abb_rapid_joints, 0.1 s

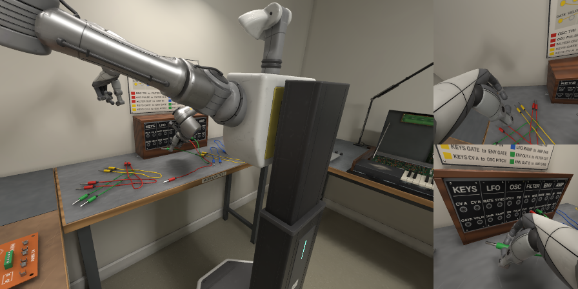R joints 90 16 -92 103 -141 93 -18, 553 110 75, 37 38 -85, 77 -64 4, 0, tips 18 40 122, 19 62 123, 7 48 68, -11 46 60. L joints 120 108 -106 123 -98 65 -106, 502 376 334, 13 -23 -96, -88 -47 0, 5, tips 17 -35 122, 19 -66 123, 7 -47 80, -11 -43 71. Torso joints 747. Base. Camera -349 582 451, 71 -63 -32, -65 -76 6
T_ROB_R: MoveAbsJ [89.6,15.6,-92.5,102.6,-140.8,92.7,-17.6], vmax, fine, tool0;
T_ROB_R: g_MoveTo 0.0;
T_ROB_R: Set_thumb [17.9,39.5,121.7];
T_ROB_R: Set_index [19.5,61.7,122.6];
T_ROB_R: Set_middle [7.2,48.4,67.9];
T_ROB_R: Set_ring [-10.9,46.3,60.2];
T_ROB_L: MoveAbsJ [120.3,108.3,-106.0,123.2,-97.6,64.6,-105.9], vmax, fine, tool0;
T_ROB_L: g_MoveTo 5.1;
T_ROB_L: Set_thumb [17.2,-35.5,122.3];
T_ROB_L: Set_index [18.8,-66.2,123.4];
T_ROB_L: Set_middle [6.7,-47.3,79.9];
T_ROB_L: Set_ring [-10.7,-43.1,70.9];
Set_torso [747.5];
Set_base [0.0,0.0,0.0];

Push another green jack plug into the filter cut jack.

T_ROB_R: MoveAbsJ [93.2,13.0,-93.4,101.2,-132.4,102.9,-7.9], vmax, fine, tool0;
T_ROB_R: Set_thumb [20.9,66.1,108.5];
T_ROB_R: Set_index [24.0,37.6,107.5];
T_ROB_R: Set_middle [7.2,49.0,68.0];
T_ROB_R: Set_ring [-10.9,45.7,60.5];
T_ROB_L: MoveAbsJ [118.8,108.3,-104.4,123.2,-97.5,64.7,-106.0], vmax, fine, tool0;
T_ROB_L: g_MoveTo 4.8;
T_ROB_L: Set_thumb [17.6,-36.0,122.2];
T_ROB_L: Set_index [18.8,-65.3,123.3];
T_ROB_L: Set_middle [6.8,-47.3,80.1];
T_ROB_L: Set_ring [-10.7,-43.1,70.5];
